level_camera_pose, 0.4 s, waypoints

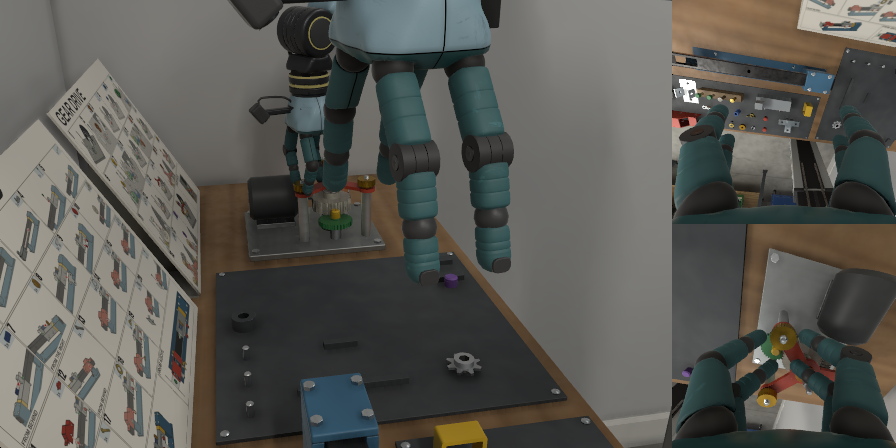R -41 328 947, 0 100 0, -40 0 92, 32, tips 18 -25 130, 19 23 131, -19 14 128, -19 -14 128. L 35 131 337, 0 100 0, -31 0 95, 112, tips 19 66 131, 19 -66 131, -19 -66 131, -19 66 131. Base. Camera 1286, -1 39 92, 100 2 0
R490582487500600500460500592032t500500500i500500500m500500500r500500500 L509533334500600500469500595112t500500500i500500500m500500500r500500500 B500500500

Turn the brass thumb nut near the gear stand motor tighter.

R490582487500600500460500592035t500500501i500503500m500511503r500489503
